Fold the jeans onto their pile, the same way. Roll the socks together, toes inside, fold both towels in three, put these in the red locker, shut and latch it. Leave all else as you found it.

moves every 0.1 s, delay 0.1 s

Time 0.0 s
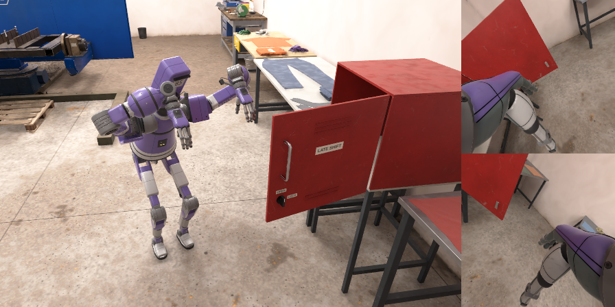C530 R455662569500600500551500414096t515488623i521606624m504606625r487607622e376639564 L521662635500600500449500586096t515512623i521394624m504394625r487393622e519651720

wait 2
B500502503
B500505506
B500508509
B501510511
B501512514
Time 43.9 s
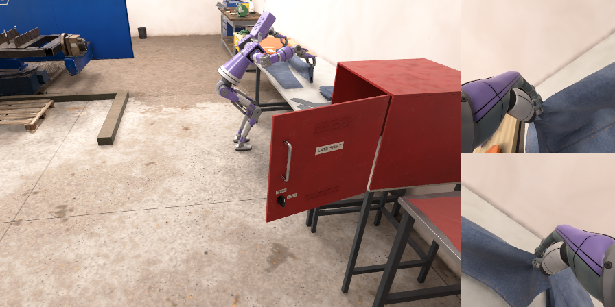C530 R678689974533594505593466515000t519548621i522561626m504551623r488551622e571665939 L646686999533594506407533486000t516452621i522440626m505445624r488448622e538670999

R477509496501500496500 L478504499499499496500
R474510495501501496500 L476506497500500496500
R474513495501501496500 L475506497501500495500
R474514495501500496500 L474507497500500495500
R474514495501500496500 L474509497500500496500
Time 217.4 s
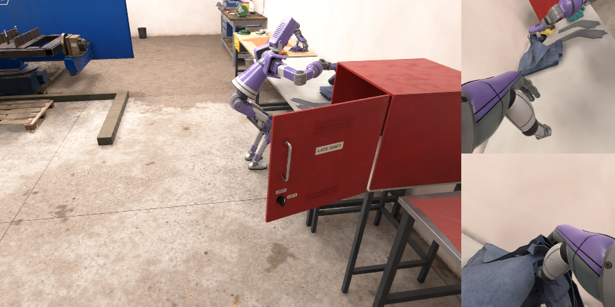C530 R730688913565576508575435510012t510536623i520562625m504563626r487562622e630678850 L663667999500600500437500577062t515492625i521415625m504414625r488414622e603661999

R496505499
R499502500
hold
hold
hold
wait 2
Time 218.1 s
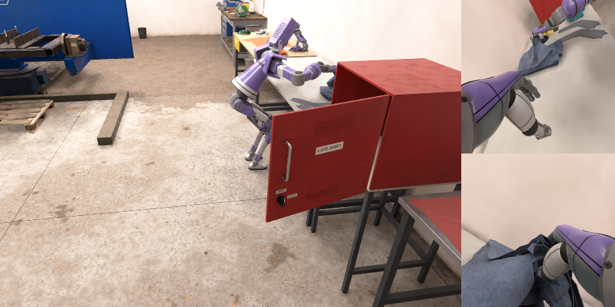C530 R728691912565575509575434511012t510536623i520562625m504563626r487562622e629678849 L663667999500600501437500577062t515492625i521415625m504414625r488414622e603661999

R497503499
R493507498501499499500
R490511497
R489513497501499498500
R489515497
R488516497500499498500
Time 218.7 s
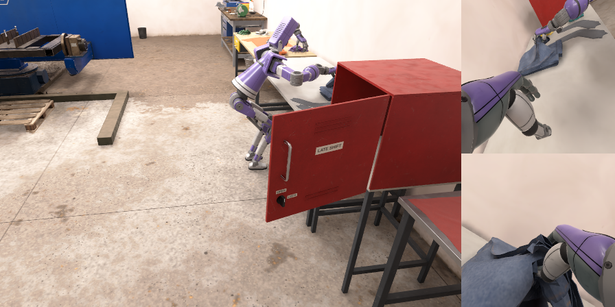C530 R724696911566574510573433511012t510536623i520562625m504563626r487562622e623678847 L663666999500600501437500577062t515492625i521415625m504414625r488414622e603661999

R489516497
R489516498501499499500
R490516497501499499500
R490516497500499499500
R491517498500499499500
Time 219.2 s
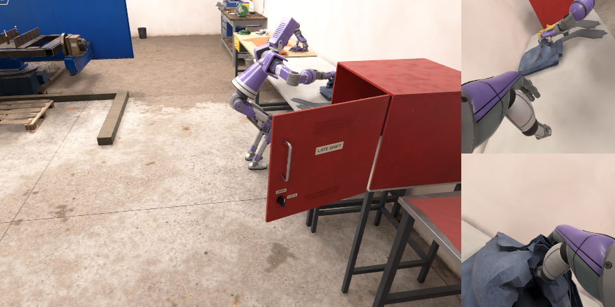C530 R719704910568572512571431512012t510536623i520562625m504563626r487562622e618677845 L663667999500600501437500577062t515492625i521415625m504414625r488414622e603661999

R491517498
R491518498500499499500
R491518498
R493515498500499499500
R495512499
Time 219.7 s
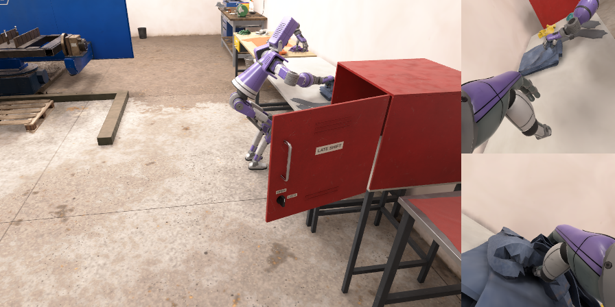C530 R714712909570571513569429513012t511536623i519563626m504563626r487562622e615677844 L663666999500600501437500577062t515492625i521415625m504414625r488414622e603661999

R498508499
R499506499
hold
hold
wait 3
R498503499
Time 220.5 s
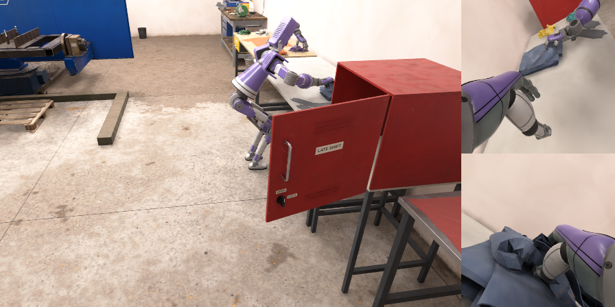C530 R714713908570570514568428514012t512536623i519564626m504563626r487562622e615677844 L663667999500600501437500577062t515492625i521415625m504414625r488414622e603661999

R496501499500501503500
R494499498
R494497499
R496498500500501502500
R498498500500500502500t508534483
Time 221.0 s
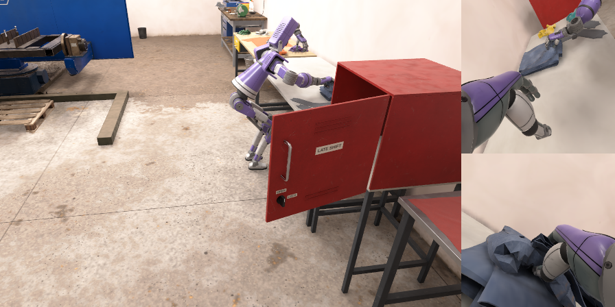C530 R711712908569571513570430513012t512536623i519564626m504563626r487562622e613675844 L663666999500600501437500577062t515492625i521415625m504414625r488414622e603661999

R499499500500500502500t507526489i501480493m500489496r501495498
R499499500500500502500t504508498i501491498m500496498r501499499
R499498501t503495501i501500499m500501499r500503499
R498498501500500502500t503495501i500499499m500500499r500501500
R499498500t502492500i500504499m500504499r500506500
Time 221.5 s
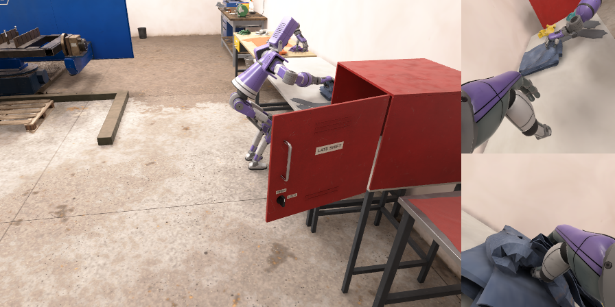C530 R711712908567573513572432513021t514529625i521566626m504565626r487565622e612675844 L663666999500600501437500577062t515492625i521415625m504414625r488414622e603661999

R499497500t502496500i500501500m500501500r500503500
R499497500499500501500t501492499i500505499m500507499r500507500
Rt501496500i500503500m500504500r500502500
R500499500500500501500t500491499i500508499m500507500r500507500
R500498500500500502500t500496500i500507500r500505500
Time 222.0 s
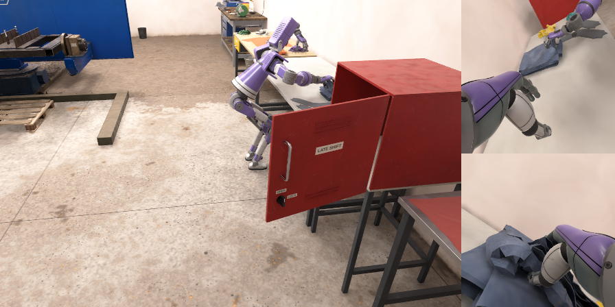C530 R711711908565575513573433514038t516520624i521573625m504573625r487572622e612674844 L663666999500600501437500577062t515492625i521415625m504414625r488414622e603661999

Rt499497500i500504500
Ri500500501
Rt499502500i500500501m500499500r500498500
Rt500509499i500497499m500497499r500495500
Rt501515498i500493499m500495499
Rt501514498i500493499r500497500
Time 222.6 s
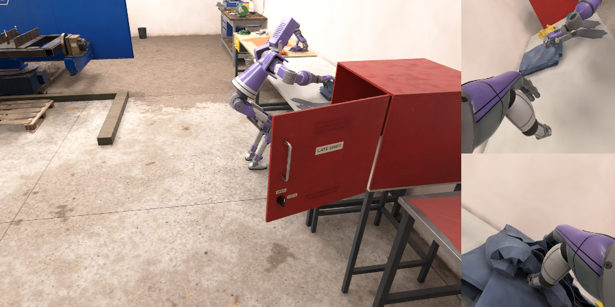C530 R710710908564576513574434514037t515522624i521575625m504573625r487572622e611674844 L663666999500600501437500577062t515492625i521415625m504414625r488414622e603661999

Rt500506499i500496500m500497500r500497500
Rt500501500m500498500r500496500
Rt500499501
Rt500498501i500499500r500498500
Rr500498500
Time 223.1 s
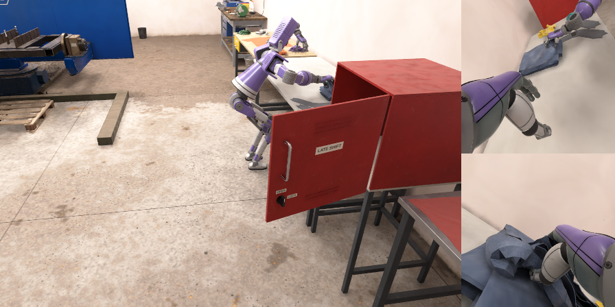C530 R710710908564575513574434514029t515526624i521571625m504569625r487566622e612674844 L663666999500600501437500577062t515492625i521415625m504414625r488414622e603661999

Rm500499500
hold
R501500501t500498500i500501500m500500501r500501500
R503500501500500502500i500499500r500503500
R504500501499500503500t500492500i500505500m500507500r500510500
R505500501499500503500t500497500i500502500m500505500r500505500
R505500501499500503500t500493500i500505500m500506500r500508500
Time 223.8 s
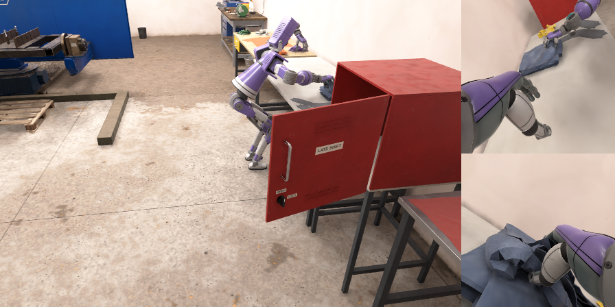C530 R712711908562578512576437514039t515520624i521574625m504574625r487573622e613675844 L663666999500600501437500577062t515492625i521415625m504414625r488414622e603661999

R505499501499500503500t500496500i500501500m500501500r500502500
R504499502499500503500t500491500i500506500m500505500r500507500
R505500502500500503500t500495500i500501500m500502500r500501500
R505500501500500503500t500491500i500506500m500506500r500506500
R505500501499500503500t500495500i500501500m500501500r500502500
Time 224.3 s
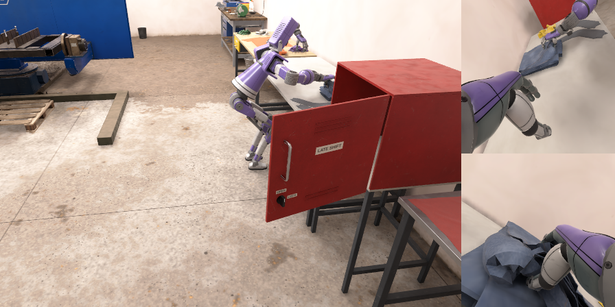C530 R714710909557581512580442515052t515512624i521579625m504579625r487579622e616676845 L663666999500600501437500577062t515492625i521415625m504414625r488414622e603661999

R505500501499500503500t500490500i500506500m500506500r500507500
R505501501499500503500t500494500i500501500m500501500r500502500
R505501501499500502500t500490500i500506500m500506500r500506499
R505501502499500502500t500485499i500510500m500510500r500510499
R505501505500500502500t500483498i500511500m500511500r500511500
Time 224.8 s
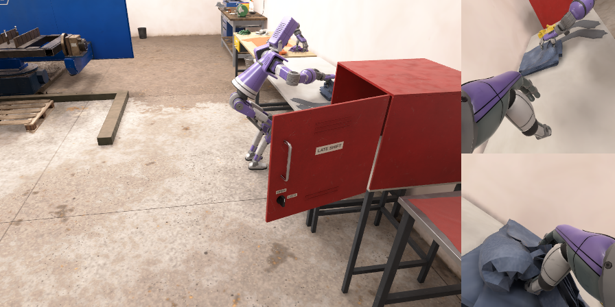C530 R716710910553584510583446516069t515504624i521588625m504588625r487589621e619677846 L663666999500600501437500577062t515492625i521415625m504414625r488414622e603661999

R505502509500500502500t501484498
R505503512500500502500
R505504514500500502500
R505504515t506494499
R506505515500501501500t507497500e517503507
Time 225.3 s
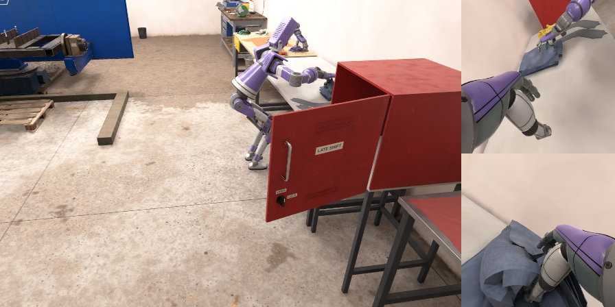C530 R719709915550586510585449517089t510491623i521594625m504594625r487596622e626680848 L663666999500600501437500577062t515492625i521415625m504414625r488414622e603661999

R503505514t509500500e513502505
R498504515t510502501e509505504
R493504515t511504501e506505503
R492504515t509504501
R492504514t509503501
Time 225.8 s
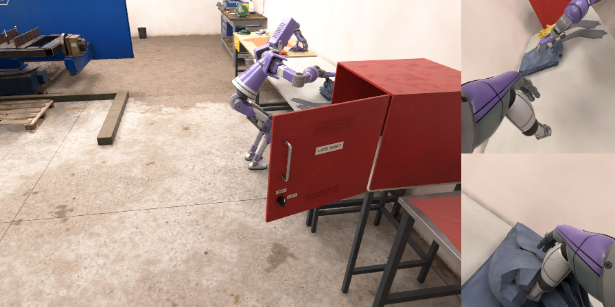C530 R717710922549587509585450516083t515496624i521594625m504594625r487596622e630681850 L663666999500600501437500577062t515492625i521415625m504414625r488414622e603662999

R492503514t507502501
R495503511
Rt504498500
hold
Rt503497500
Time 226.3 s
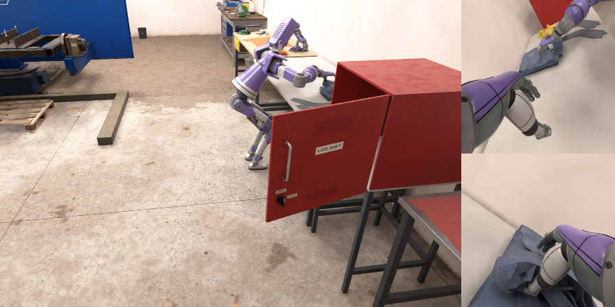C530 R715710925549587509585450516079t518501625i521594625m504594625r487596622e632682851 L663666999500600501437500577062t515492625i521415625m504414625r488414622e603662999

Rt502496500
R499502504500500501500
R498502508500500503500t501496499
R498501510500499504500t501495499
R498500511500500505500t502495499
R497500510499500505500t502496499
R495501510499500505500
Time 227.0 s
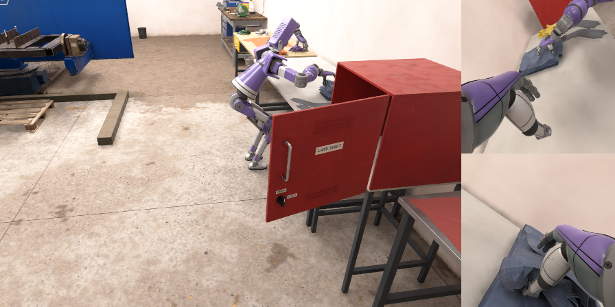C530 R714710930543590509588456517082t516497624i521594625m504594625r487596622e637683854 L663666999500600501437500577062t515492625i521415625m504414625r488414622e603662999

R493501510499500505500t501499500
R492501510499500505500
R493501509499500505500t500501500
R493501509499500505500
R493500509499500505500t499502500
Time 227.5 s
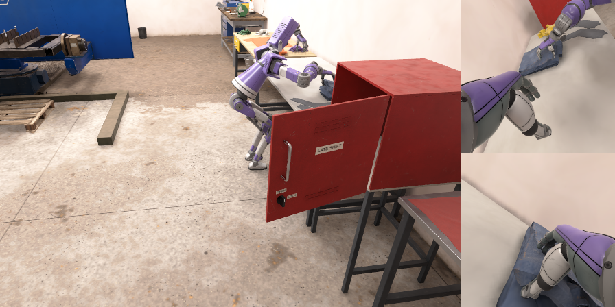C530 R710711934534594507592465518083t517497624i521594625m504594625r487596622e642683857 L663666999500600501437500577062t515492625i521415625m504414625r488414622e603662999

R493500509499500505500
R493501508499500505500t498502500
R491501508499500505500
R491500507499500505500
R491500507499500505500
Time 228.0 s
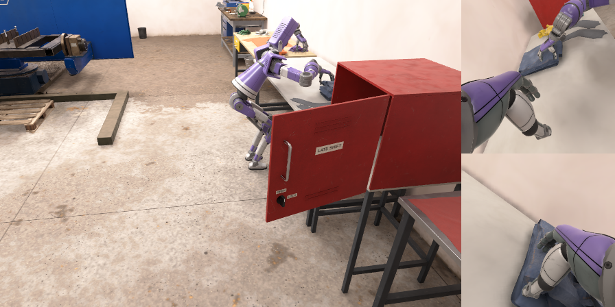C530 R705711939525597506595474519081t515499624i521594625m504594625r487596622e646683860 L663666999500600501437500577062t515492625i521415625m504414625r488414622e603662999

R490500506499500505500
R490500506499500505500
R490500506499500505500e507495507
R491500506499500506500e507494506
R493495505498500507500
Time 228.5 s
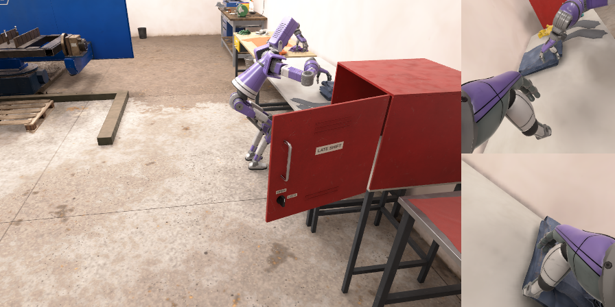C530 R700711942516599504597483519080t515499624i521594625m504594625r487596622e650681863 L663666999500600501437500577062t515492625i521415625m504414625r488414622e603662999

R495488505498500508500
R496482504498500509500
R497481503498500509500t500501500i500499500m500499500r500498500
R499476500499500508500
R501468496499501506500t500502500i500499500r500499500
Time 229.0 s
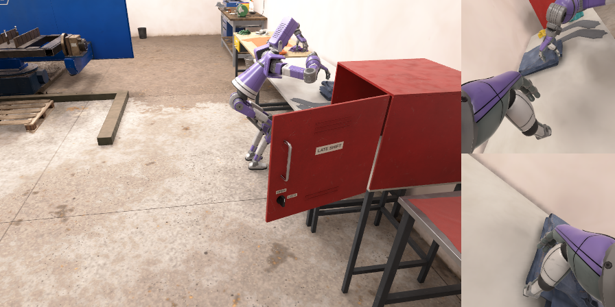C530 R697704944501600501598499519079t515500624i521594625m504594625r487595622e655676868 L663666999500600501437500577062t515492625i521415625m504414625r488414622e603662999

R502463494499501504500i500498500m500498500r500498500
R503462493499502503500t500503500m500499500r500499500
R503463493499502504500t500504500r500498500e504479507
R503463493499501504500t500501500i500498500m500498500
R502474495
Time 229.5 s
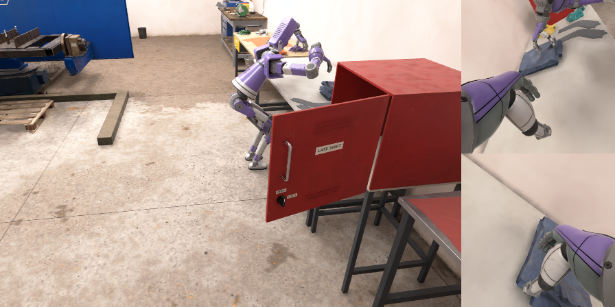C530 R698685941493600499598507516074t515503624i521592625m504593625r487592622e657666872 L663667999500600501437500577062t515492625i521415625m504414625r488414622e604662999

R501489498500500501500i500499500r500499500
hold
hold
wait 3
B500497500
B499494500
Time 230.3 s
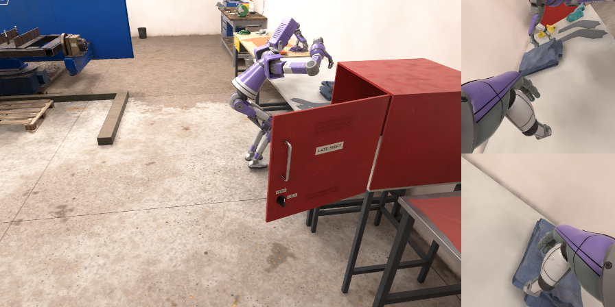C530 R698680940491600499598509516073t515503624i521591625m504591625r487591622e658665872 L663666999500600501437500577062t515492625i521415625m504414625r488414622e604662999

B498491500
B497488500
B496484500
B496480500
B495478500
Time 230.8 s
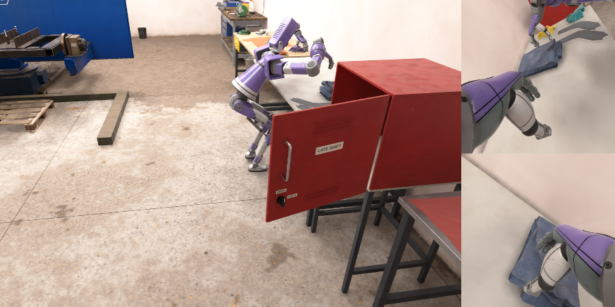C530 R698680933491600499598509516073t515503624i521591625m504591625r487591622e657665865 L663667999500600500437500577062t515492625i521415625m504414625r488414622e603662999

B495475500
B494473500
B494470500
B493468500
B492465500
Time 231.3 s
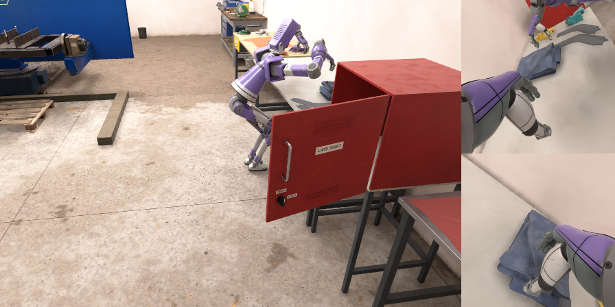C530 R697680918491600499598509516073t515503624i521591625m504591625r487591622e656665849 L662666999500600500437500577062t515492625i521415625m504414625r488414622e602662999

B492464500
B492462500
B492461500
B492461500
B492461500
